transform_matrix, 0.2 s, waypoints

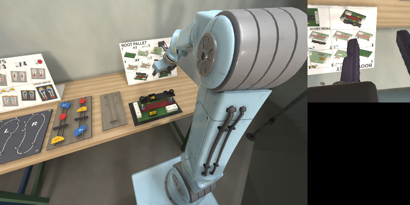R 520 -64 1111, 50 19 -85, -36 93 0, 44. Camera 15 158 1447, 65 -23 -73, -34 -94 0
matrix: -0.789 -0.361 0.497 0.520 -0.306 0.932 0.193 -0.064 -0.533 0.000 -0.846 1.111; gripper: 0.044

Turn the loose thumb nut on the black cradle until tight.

done
